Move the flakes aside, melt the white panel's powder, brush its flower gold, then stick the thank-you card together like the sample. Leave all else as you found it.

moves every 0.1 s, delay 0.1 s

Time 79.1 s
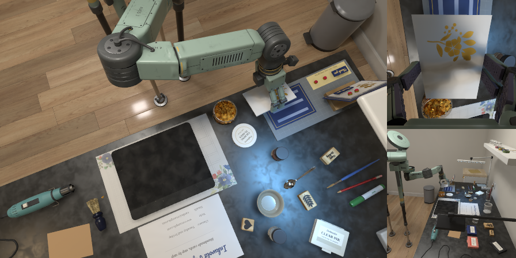C576 R561689332522596481537473411100e458622326

B508513504
B504507503
hold
hold
hold
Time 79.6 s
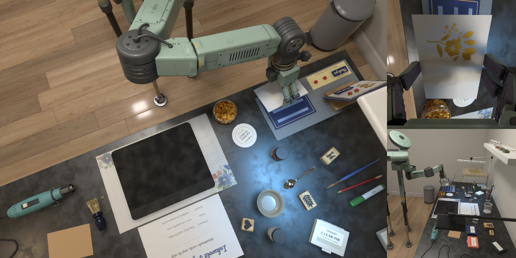C576 R569689335523595481538473412100e466623328

hold
hold
R508509503
R517518507501500501500
R527528511502500503500
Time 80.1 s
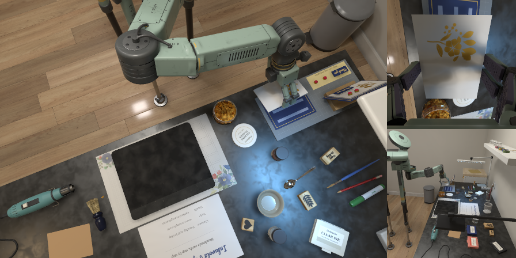C576 R569690335523595481538473412100e467623328

R531532512502500503500
R528530511501500502500
R521523509501500501500
R512512505
R504504502
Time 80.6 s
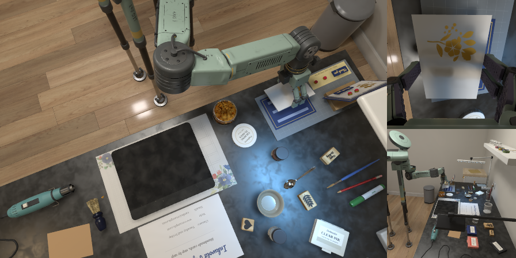C576 R583704340519597484539478411100e486629324

hold
hold
hold
hold
R500499499
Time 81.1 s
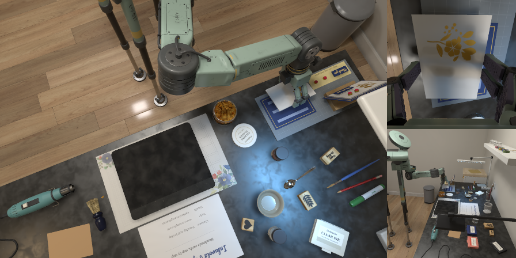C576 R584705341519597484539478411100e487630324

hold
hold
hold
R500503492503500504500
R500506485507500508500
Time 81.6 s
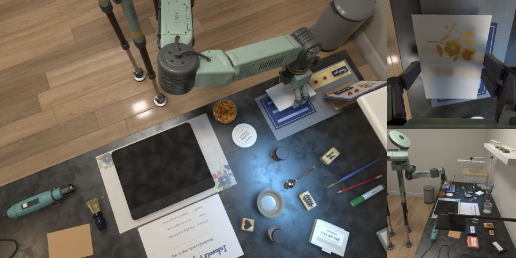C576 R584705341519597484539478411100e487629324

R501508479509500511500
R501508478509500511500
R500510482507500509500
R500512489505500506500
R500510495
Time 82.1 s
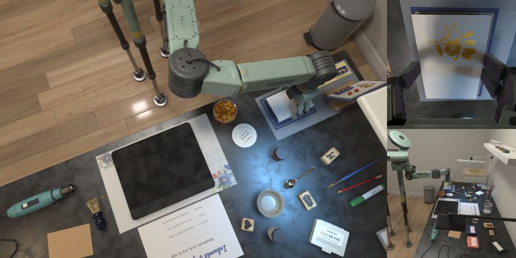C576 R584709331502600498541497409100e493634323

R500508499
hold
R500501500500500500510
R500499500500500500508
hold
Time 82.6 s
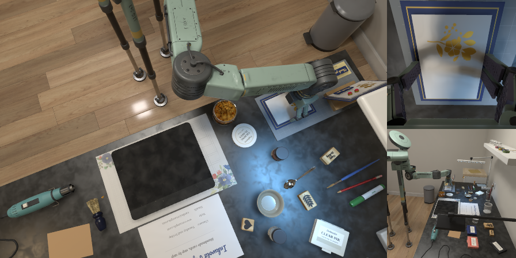C576 R584712330500600500542500409101e495636323

R500500500
hold
hold
hold
R500494500
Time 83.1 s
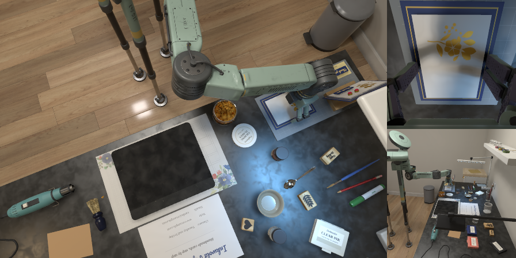C576 R584712330500600500542500409108e495636323

R500489500
R499489499
R497494498500500500468
R496498497
R495500497
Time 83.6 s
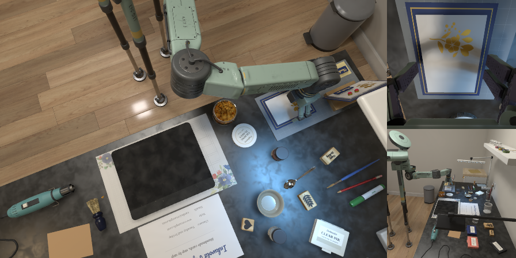C576 R584709330500600500542500409108e494634323

R497505498
R499510499
R500509500
hold
hold
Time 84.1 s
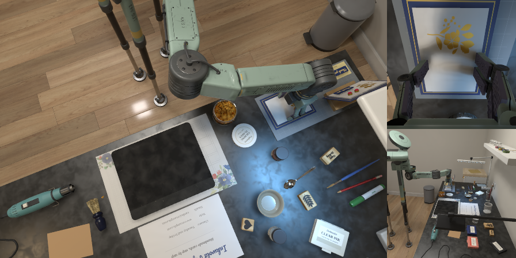C576 R582710329500600500542500409078e493635323

hold
hold
R500493500
R503481502500500499500
R513471513498500496500
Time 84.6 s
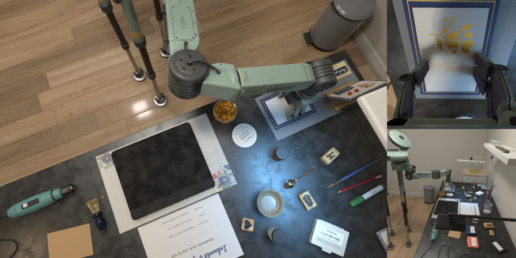C576 R582709329500600500542500409076e493635323

R523469526496500493460
R530473535496500491460
R533476537495500489460
R535479538495500489460
R534480538495500489465
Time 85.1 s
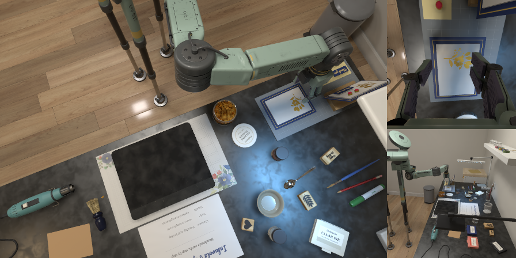C576 R594695342512599494541489409063e498627325

R530482533496500491500
R522486524497500493500
R513492515499500495500
hold
hold
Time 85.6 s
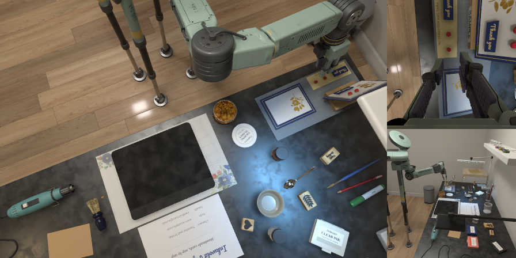C576 R607687356526596487538478410028e508622329

R500500499
R501502499500500501500
R504512498502500505500
R508524496505500510500
R511535494507500515500
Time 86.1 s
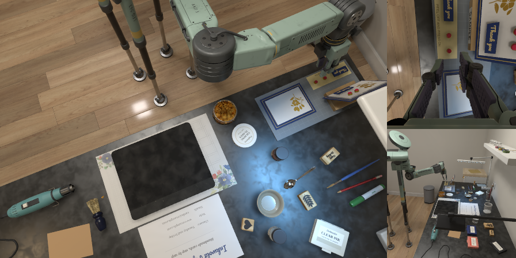C576 R608689356524596489539480410028e509623329

R512539494507500516500
R509533496506500513500
R506526498504500509500
R503519499
R501516499500500501500
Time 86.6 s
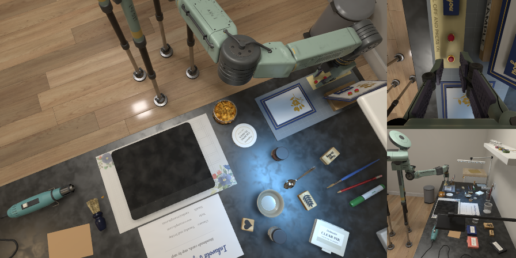C576 R613706354501600500541499409028e525634332

R500509500
R500503500
hold
R500500499500500500480
R500500500
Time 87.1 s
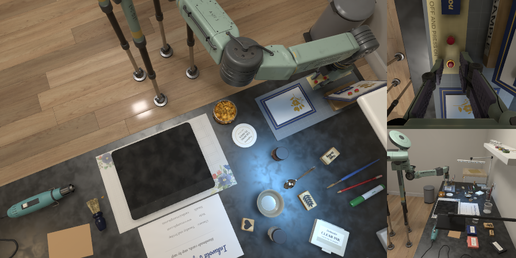C576 R613710354500600500541500409028e526636332

hold
hold
hold
hold
hold
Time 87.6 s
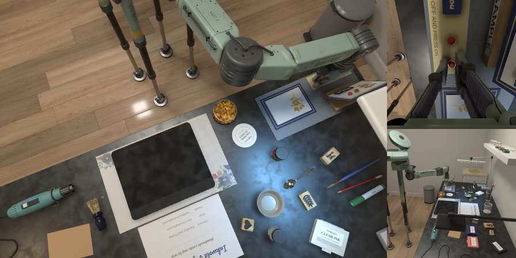C576 R613710354500600500541500409012e526636332

hold
hold
hold
R500489500
R498479498
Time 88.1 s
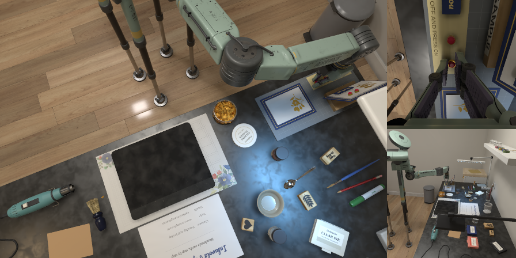C576 R613710354500600500541500409011e526636332

R487475488498500498500
R475481478496500496500
R466487469495500494500
R463493467494500494500
R461496466494500494500
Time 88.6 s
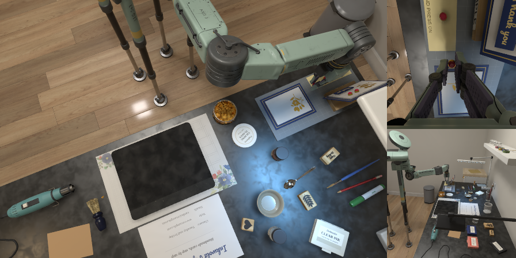C576 R604700346506600495541493409011e513629328

R460497465494500494500
R462496466494500494500
R463496467494500495500e449499498
R467497471494500495500
R474498477496500496500
